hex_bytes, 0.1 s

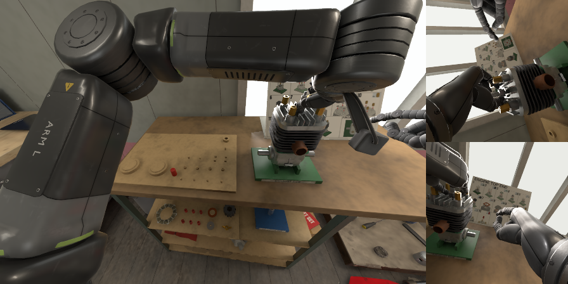R 357 231 233, -32 82 47, 30 -38 87, 0, tips 33 78 94, 29 110 121, 5 40 64, -10 38 59, -22 37 55. L 216 177 336, -20 67 72, -96 0 -27, 11, tips 16 -29 124, 15 -66 125, 7 -44 72, -10 -40 65, -21 -40 58. Base. Head 25 30. Camera 410, -5 64 77, 100 8 0

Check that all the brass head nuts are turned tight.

800800800800800800FFF8008008008008008008008008008008008008008008007D58007D27ED81980BDD57F380C7FD800800800800800800800800800800800800800800800800800
